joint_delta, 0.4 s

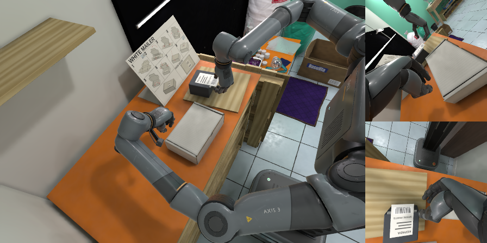R joints 78 64 -72 119 89 -86 -79, 542 -152 1016, 58 -31 -75, -65 38 -66, 28, tips 17 25 124, 26 69 125, 6 69 125, -15 69 121. L joints 54 46 -34 61 -78 82 97, 635 157 1011, 14 -10 -98, 8 99 -9, 12, tips 17 -33 124, 25 -61 125, 6 -61 125, -14 -62 121. Torso joints 665. Camera 290 452 1641, 38 -44 -81, -86 -48 -14

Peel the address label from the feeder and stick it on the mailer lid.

R458584493568434555320499t500500500i500500500m500500500r500500500 L507509494499502522520501t500500500i500499499m500500500r500500500
